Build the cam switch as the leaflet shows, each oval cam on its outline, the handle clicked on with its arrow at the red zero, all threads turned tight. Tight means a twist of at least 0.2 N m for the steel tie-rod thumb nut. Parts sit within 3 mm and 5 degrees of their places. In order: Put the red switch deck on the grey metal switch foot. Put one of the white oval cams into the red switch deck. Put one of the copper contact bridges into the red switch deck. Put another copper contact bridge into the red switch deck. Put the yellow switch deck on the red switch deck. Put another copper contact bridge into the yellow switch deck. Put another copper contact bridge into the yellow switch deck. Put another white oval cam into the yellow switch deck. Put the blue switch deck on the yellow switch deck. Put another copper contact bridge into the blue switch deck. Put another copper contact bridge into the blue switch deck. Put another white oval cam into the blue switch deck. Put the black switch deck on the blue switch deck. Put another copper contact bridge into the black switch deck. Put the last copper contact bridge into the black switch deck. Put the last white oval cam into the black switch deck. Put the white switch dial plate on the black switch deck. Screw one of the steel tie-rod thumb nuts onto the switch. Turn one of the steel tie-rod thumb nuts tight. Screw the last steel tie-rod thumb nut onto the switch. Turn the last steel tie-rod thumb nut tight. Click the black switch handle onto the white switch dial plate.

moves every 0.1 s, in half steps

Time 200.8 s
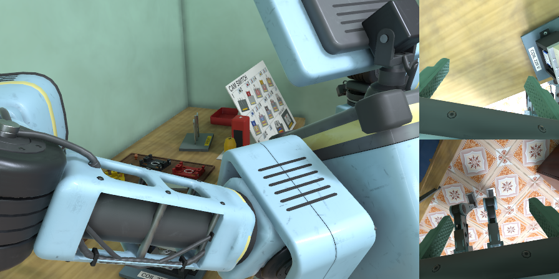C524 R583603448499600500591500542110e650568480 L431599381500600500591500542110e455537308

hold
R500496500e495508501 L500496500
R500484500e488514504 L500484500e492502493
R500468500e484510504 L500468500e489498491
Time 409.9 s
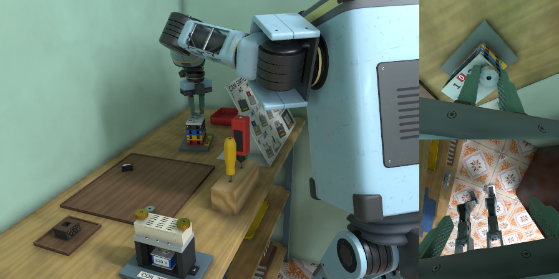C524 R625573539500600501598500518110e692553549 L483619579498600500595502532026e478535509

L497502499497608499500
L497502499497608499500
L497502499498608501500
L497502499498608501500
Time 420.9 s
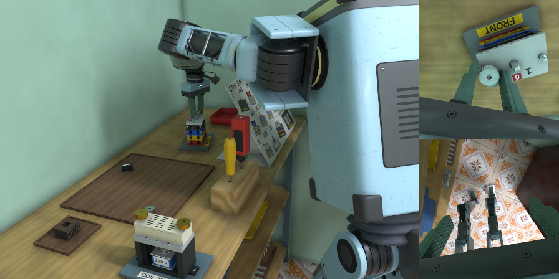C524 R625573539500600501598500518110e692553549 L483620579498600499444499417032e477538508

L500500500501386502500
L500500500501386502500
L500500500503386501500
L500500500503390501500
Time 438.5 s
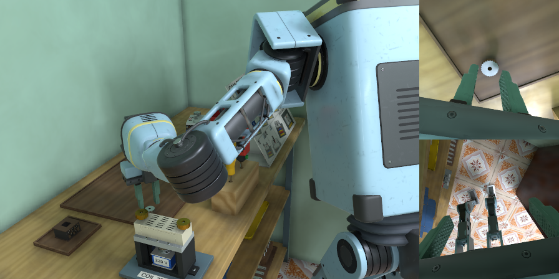C524 R625573539500600501598500518110e692553550 L455637455499600500589500546032e489574387

L498514504
L499520503
L500522500
L500520500498500501500
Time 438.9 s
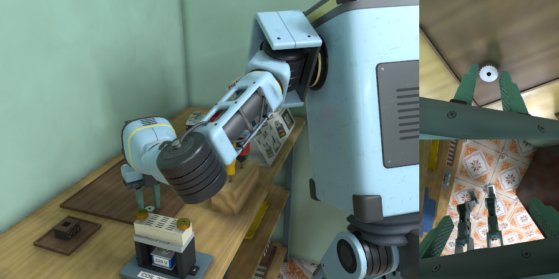C524 R625573539500600501598500518110e692553550 L454641456500600500589500546032e489576388

L498516501
hold
hold
L500500500500500500491
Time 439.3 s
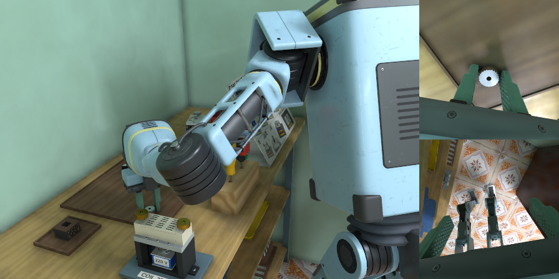C524 R625573539500600501598500518110e692553550 L454643456499600500589501546032e489576388

hold
hold
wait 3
L500486500
L500470500
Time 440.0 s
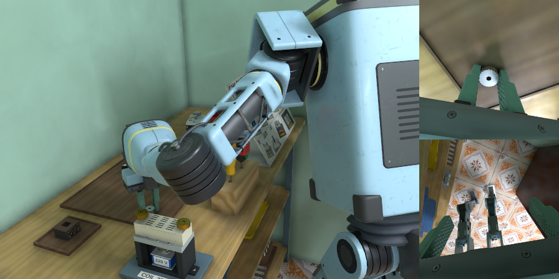C524 R625573539500600501598500518110e692553550 L454642456499600500589501546026e489576388

L501452509500498500500
L503442522500494500500
L504448555500486500500
L506458590500478500500
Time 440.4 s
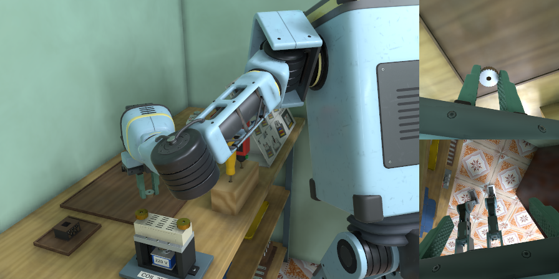C524 R625573539500600501598500518110e692553550 L455631462499600500586501551026e484574391

L510468612500474500500e420496582
L510472624500470500500e415484598
L514474629500468500500e415470610
L515474628501466502500
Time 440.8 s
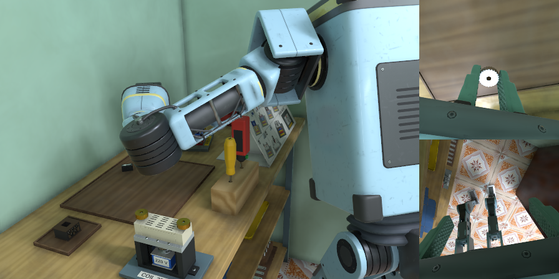C524 R625573539500600501598500518110e692553550 L457625487499600499573501568026e467571412

L518476621501468502500
L522476616502470499500
L526476608502472499500
L526478601503474501500
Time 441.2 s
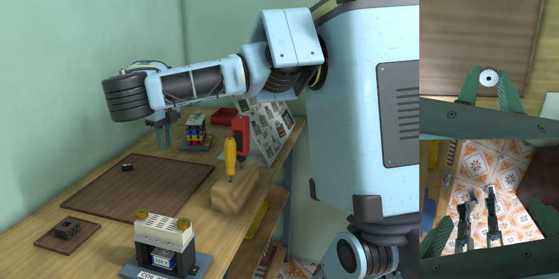C524 R625573539500600501598500518110e692553550 L462620512499600498556502583026e454553438

L529480599503474501500e493384624
L537478610502470499500e511402636
L546478619501468497500e527428642
L552476622502470499500
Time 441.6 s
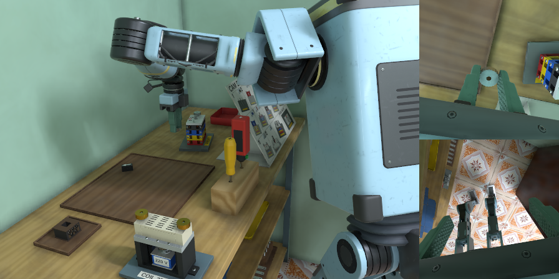C524 R625573539500600501598500518110e692553550 L469615535499600498536502593026e456531466

L552480617500470500500
L547484606502472499500
L540496586502478499500
L525512553502486499500
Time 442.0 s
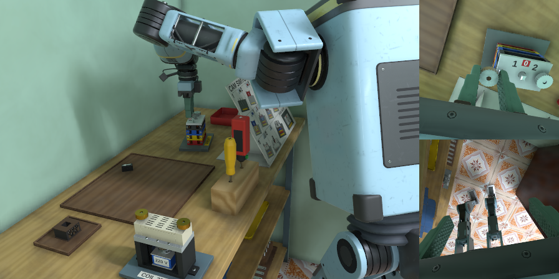C524 R625573539500600501598500518110e692553550 L479612558499600497517503599026e467525490

L510518525500492500500
L500512507
hold
hold
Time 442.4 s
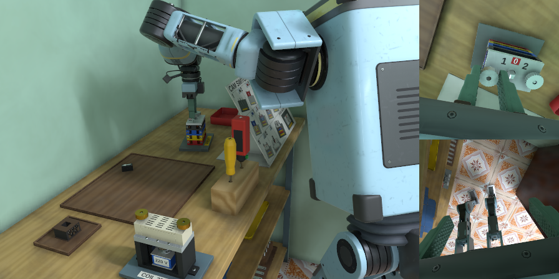C524 R625573539500600501598500518110e692553550 L480615561500600497513503599026e469526494

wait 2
L500500500
L500502500
L502504499
L502508499
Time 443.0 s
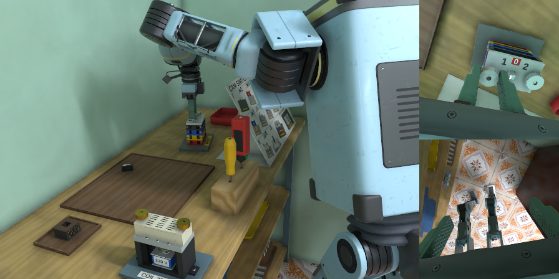C524 R625573539500600501598500518110e692553550 L480615561499600497513503599026e469526494

L500510500
L500510500
L500508500
L500510500
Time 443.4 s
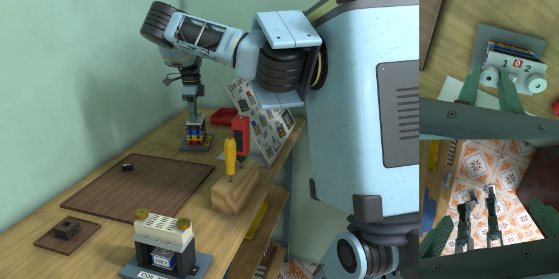C524 R625573539500600501598500518110e692553550 L480617561499600497513503599026e469527495

L500510500
L500508500
L500506500
L500508500
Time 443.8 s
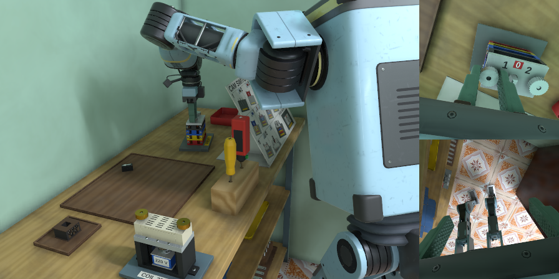C524 R625573539500600501598500518110e692553550 L480619561499600498513502599026e469528495

L500500500
hold
hold
hold
hold
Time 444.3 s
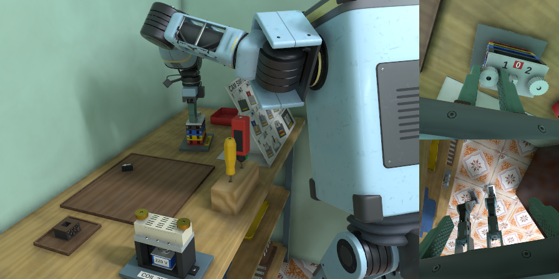C524 R625573539500600501598500518110e692553550 L480619561499600498513502599026e469528495

L500500500499546498500
L500502500499592498500
L500502500499608498500
L499502498499610498500
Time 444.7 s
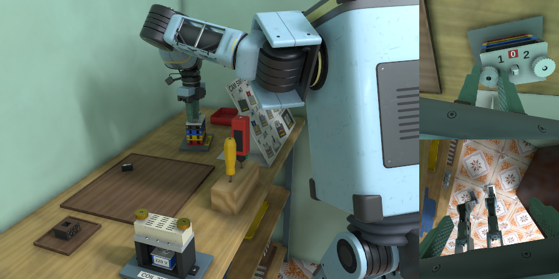C524 R625573539500600501598500518110e692553550 L480619561499600498562502579026e468529495

L499502498498610497500
L499502498498610497500
L499502498498610497500
L498502497499610498500
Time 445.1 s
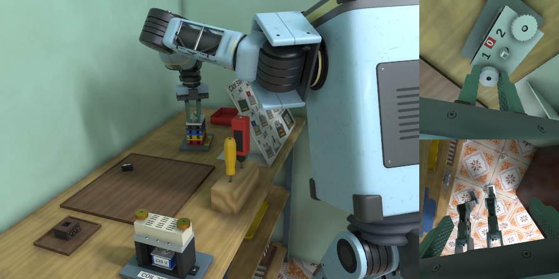C524 R625573539500600501598500518110e692553550 L480619561500600497600501508026e467531494

L498502497499612498500
L496502498499610498500
L496502498498610497500e494516495
L496502498498612497500
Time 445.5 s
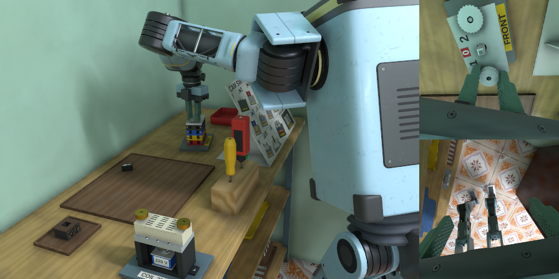C524 R625573539500600501598500518110e692553550 L481619561500600498574499432026e466533493

L494502499499612498500
L494502499499610498500
L494502499499608498500e502496503
L494502499499610498500
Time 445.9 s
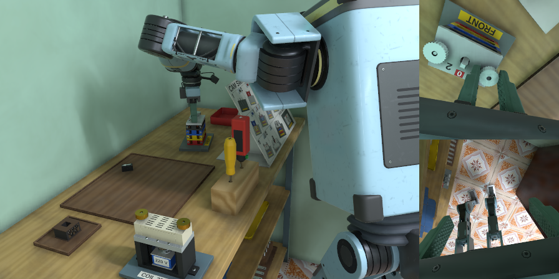C524 R625573539500600501598500518110e692553550 L481619561500600498500498400026e466534493

L493502500499612498500
L493502500499612498500
L494502502499610498500
L494502502499608498500e503496505
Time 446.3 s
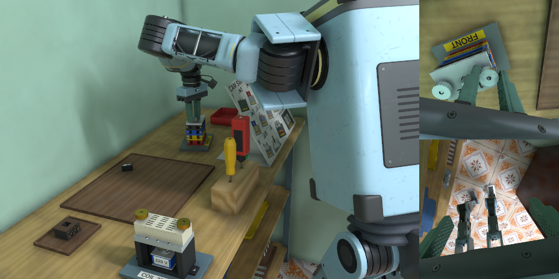C524 R625573539500600501598500518110e692553549 L481619561500600497426498433026e466535493

L494502502501610497500
L495502503501604497500
L497502502500564500500
L497502502501524502500
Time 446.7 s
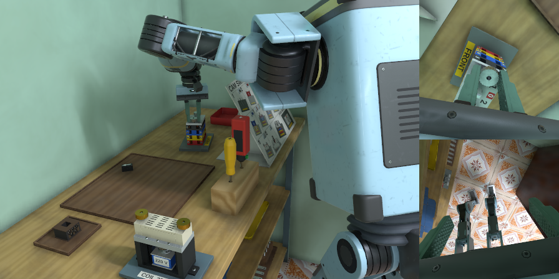C524 R625573539500600501598500518110e692553549 L481619561500600497400500494026e466534493

hold
hold
L500500500500500500500
hold
hold
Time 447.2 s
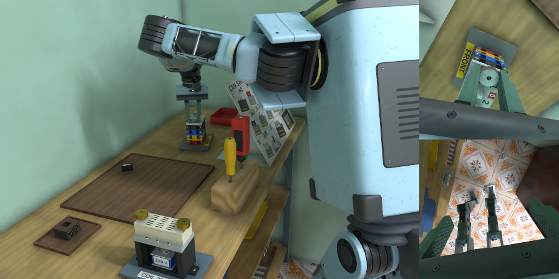C524 R625573539500600501598500518110e692553549 L481619561500600497400500497026e466534493

hold
L500500500500500500507
hold
hold
hold
